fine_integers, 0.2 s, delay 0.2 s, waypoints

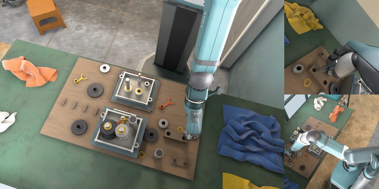R 636 205 153, 0 0 -100, 95 31 0, 8, tips 15 35 124, 23 58 125, 6 59 125. Base. Camera 864 81 858, -38 -13 -92, -38 93 3
63611,20540,15342,18426,25413,66,849,1539,3461,12363,2335,5758,12505,617,5863,12475,0,0,0

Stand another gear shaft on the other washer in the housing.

60082,16519,15691,18336,25489,39,0,1716,4815,11940,2181,4949,12203,555,5248,12226,1,0,-4
